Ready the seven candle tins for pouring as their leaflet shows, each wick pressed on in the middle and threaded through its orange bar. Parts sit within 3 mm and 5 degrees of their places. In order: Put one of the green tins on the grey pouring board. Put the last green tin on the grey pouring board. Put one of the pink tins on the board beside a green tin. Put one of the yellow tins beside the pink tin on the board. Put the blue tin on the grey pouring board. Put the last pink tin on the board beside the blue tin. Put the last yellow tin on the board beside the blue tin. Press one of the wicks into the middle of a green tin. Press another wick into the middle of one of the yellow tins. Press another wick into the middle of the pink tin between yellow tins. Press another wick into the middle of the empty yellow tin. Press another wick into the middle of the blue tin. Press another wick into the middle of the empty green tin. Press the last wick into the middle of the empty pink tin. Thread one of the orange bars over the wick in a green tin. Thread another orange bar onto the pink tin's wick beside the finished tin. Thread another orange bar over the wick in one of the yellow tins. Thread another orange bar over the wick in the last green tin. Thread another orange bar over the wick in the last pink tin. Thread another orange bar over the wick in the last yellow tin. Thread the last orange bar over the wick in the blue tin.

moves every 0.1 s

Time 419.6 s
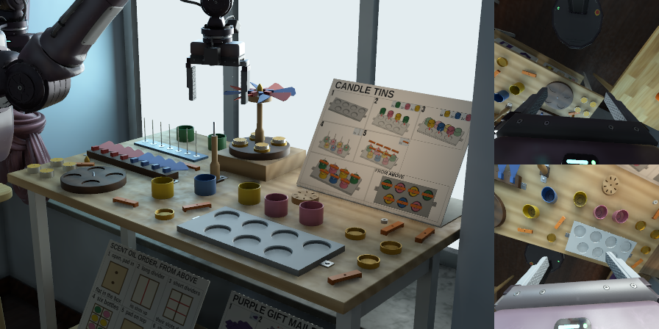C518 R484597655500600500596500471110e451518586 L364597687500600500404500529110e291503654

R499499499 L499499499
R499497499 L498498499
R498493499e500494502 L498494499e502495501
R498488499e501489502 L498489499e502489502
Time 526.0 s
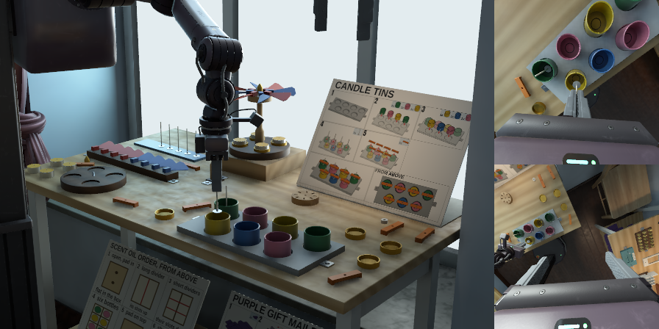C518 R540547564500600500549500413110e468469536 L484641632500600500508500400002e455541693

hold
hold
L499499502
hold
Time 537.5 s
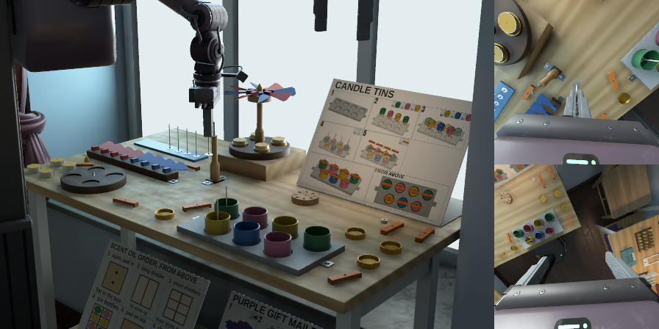C518 R540547563500600500549500413110e469468536 L476631704500600500490500401002e419528742

L523505465500502500500
L517503474
L510501483500501499500
L504500492
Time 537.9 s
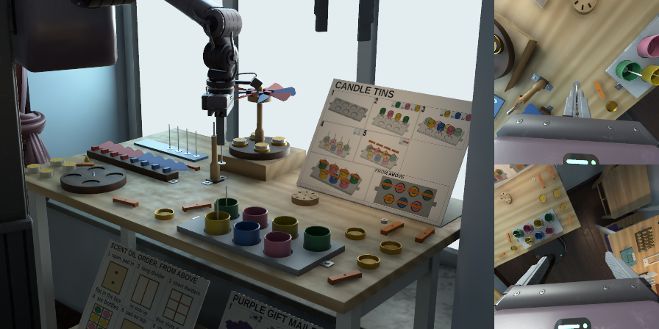C518 R540547563500600500549500413110e468468536 L484633693500600501488501401002e431531734

hold
hold
hold
hold
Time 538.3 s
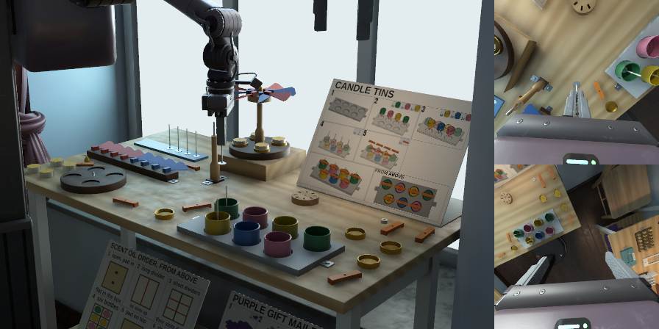C518 R540547563500600500549500413110e468468536 L484633693500600500488500401002e431531734

hold
L499500501
L498500502
hold
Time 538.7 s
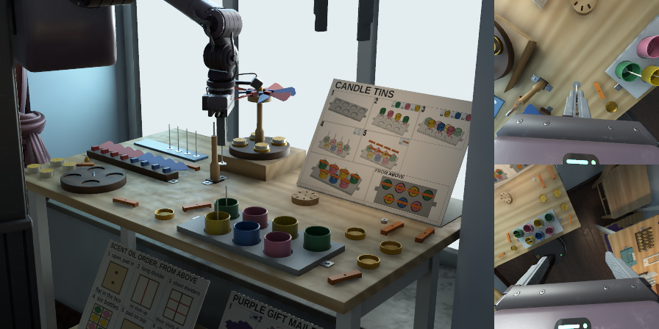C518 R540547563500600500549500413110e468468536 L484633694500600500488500401002e431531734

hold
hold
hold
B499497496
B497486484
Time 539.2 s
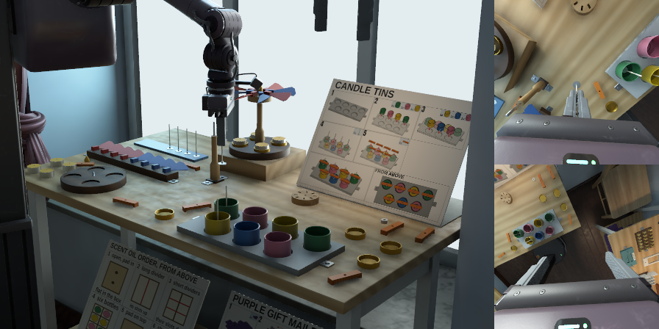C518 R540547563500600500549500413110e468468535 L484633693500600500487500401002e431531733

B494473468
B492464457
B492461454
B493465459
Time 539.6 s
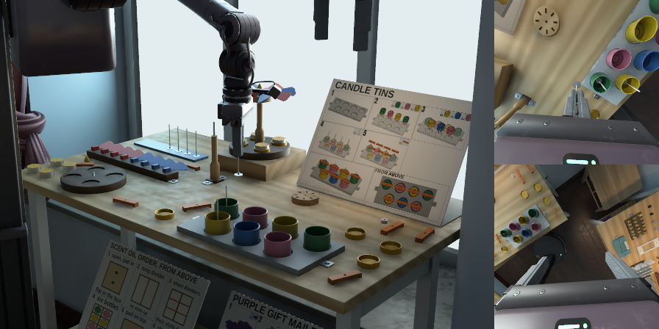C518 R536547532500600500538500408110e462469513 L496633668500600500476500403002e449531714

B495476471
B497490488
hold
hold
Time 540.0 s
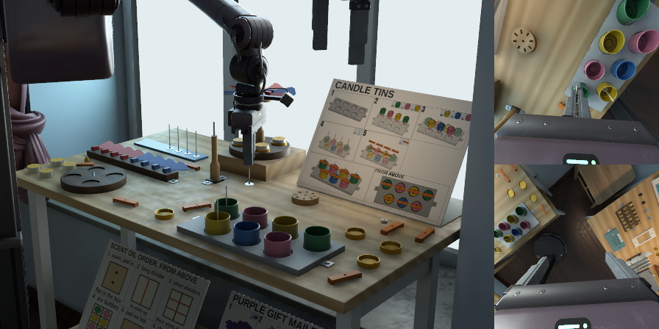C518 R533547517500600501533501406110e458468504 L501633656500600501471501404002e455531706

hold
hold
hold
hold
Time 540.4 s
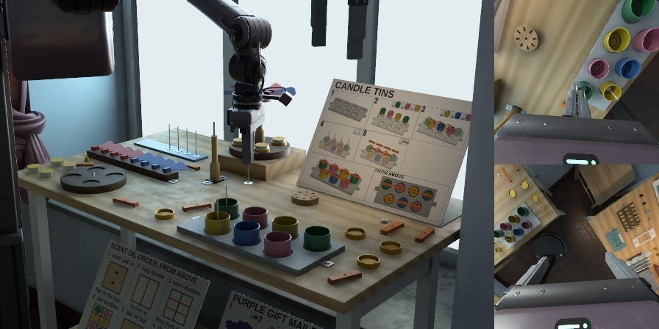C518 R534547519500600500533500406110e458468504 L501633657500600500471500404002e455531706

hold
hold
hold
R498499502 L501500495500497500500
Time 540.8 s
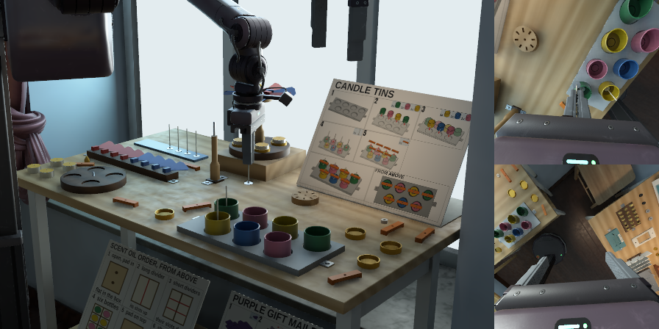C518 R533547519500600500533500406110e458468504 L500633657500600500471500404002e455531706

L503501484500495500500
L504503477500492500500
L505505474500490500500
L504510476500490499500
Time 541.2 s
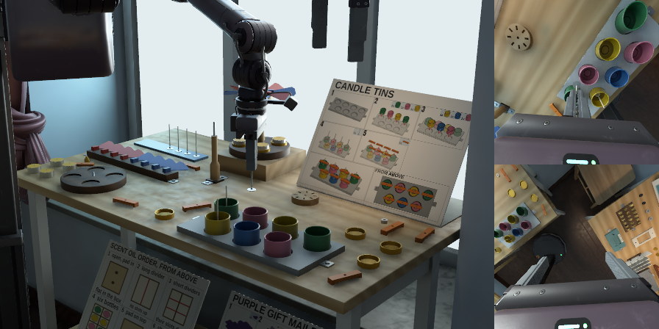C518 R533547518500600500533500406110e458469504 L503635648500600500482500402002e460534699

L502514481500490499500
L501513488499492500500
L500510493499495500500
L499505497
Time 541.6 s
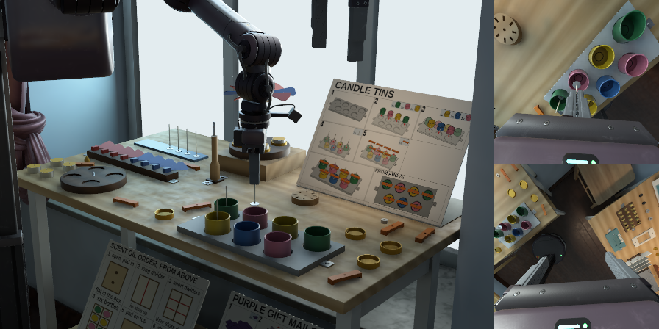C518 R533547519500600500533500406110e458468504 L504640641500600500494500400002e462539694

hold
hold
hold
hold
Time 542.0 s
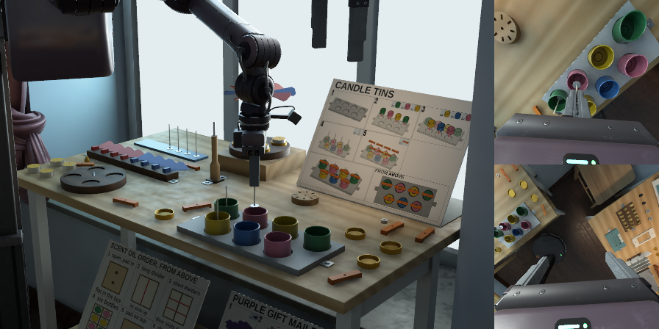C518 R533547518500600500533500406110e458468504 L504641641500600500494500400002e462539694

hold
L499507500
L500515499
L499519499
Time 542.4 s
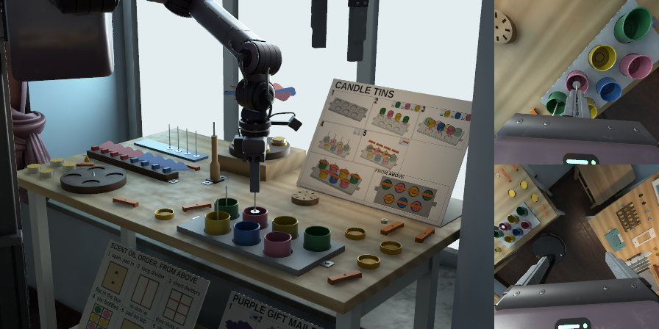C518 R533547518500600500533500406110e458468504 L504645641500600500494500400002e463541692

L499520500
L499517500
L498513500
L498510501
